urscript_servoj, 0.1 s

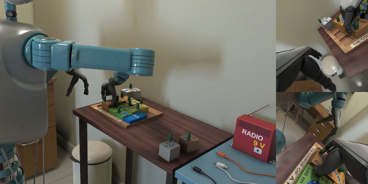R joints 99 52 -105 108 106 -42 -38, 469 -144 58, 0 0 -100, 13 99 0, 30, tips 16 16 124, 15 77 125, 7 45 63. L joints 27 -11 -32 121 -18 -115 22, 435 44 58, -17 0 -99, -99 0 17, 96, tips 15 12 123, 21 -106 124, 4 -106 125. Torso joints 215. Base. Camera -431 -1052 559, 73 60 -33, 64 -76 5
servoj([1.7308, 0.9009, -1.8361, 1.8808, 1.8418, -0.7304, -0.6597]) # right
rq_move(174) # right
set_thumb([0.016, 0.016, 0.124]) # right
set_index([0.015, 0.077, 0.125]) # right
set_middle([0.007, 0.045, 0.063]) # right
servoj([0.4720, -0.1985, -0.5553, 2.1111, -0.3102, -2.0100, 0.3874]) # left
rq_move(0) # left
set_thumb([0.015, 0.012, 0.123]) # left
set_index([0.021, -0.106, 0.124]) # left
set_middle([0.004, -0.106, 0.125]) # left
set_torso([0.215])
set_base([0.000, 0.000, 0.0000])

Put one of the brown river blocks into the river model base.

servoj([1.7323, 0.9015, -1.8350, 1.8818, 1.8422, -0.7321, -0.6581]) # right
rq_move(169) # right
set_thumb([0.016, 0.015, 0.124]) # right
set_index([0.015, 0.078, 0.125]) # right
